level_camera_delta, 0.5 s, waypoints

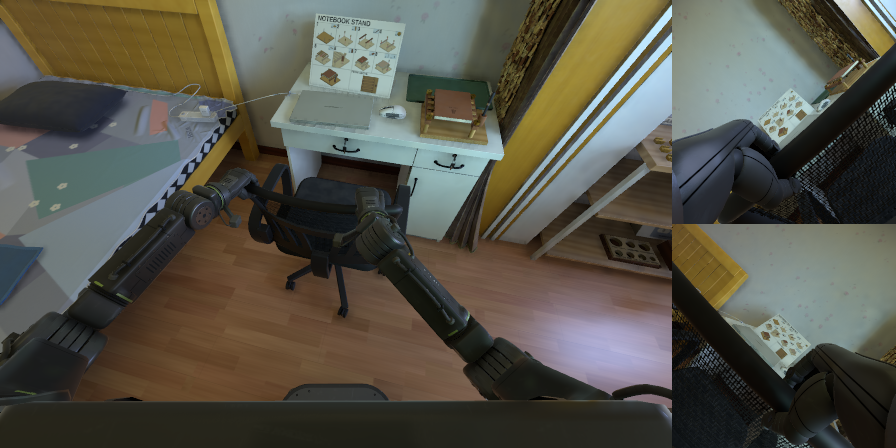R 62 526 434, -1 86 50, -5 -50 86, 3, tips 14 16 104, 17 31 100, 4 31 98, -9 40 51, -19 35 43. L -219 530 496, 20 86 47, -35 51 -79, 2, tips 13 -27 104, 17 -41 104, 4 -41 105, -9 -42 102, -23 -72 92. Base. Head 0 54. Camera 1454, 0 81 58, 100 0 0

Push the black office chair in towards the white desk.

R499500505501500501497t502535487i498496497m500498498r500498500l500500500 L497501500501499499498t505469485i499517491m500511494r500508495l500500500 B598479500 E499500
